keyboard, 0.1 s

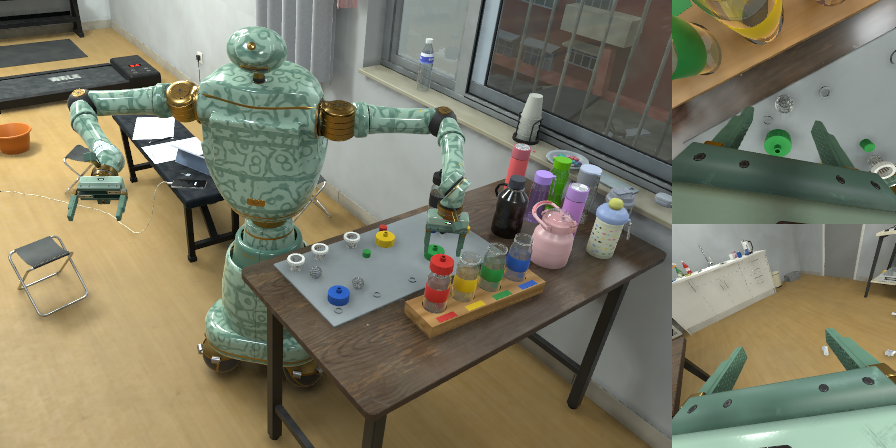R -576 864 1342, 8 30 -95, -100 1 -8, 110. L 364 987 1438, 0 100 -1, -99 0 12, 81. Base. Camera 1840, 3 54 84, 100 -6 0

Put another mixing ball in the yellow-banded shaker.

L> f2
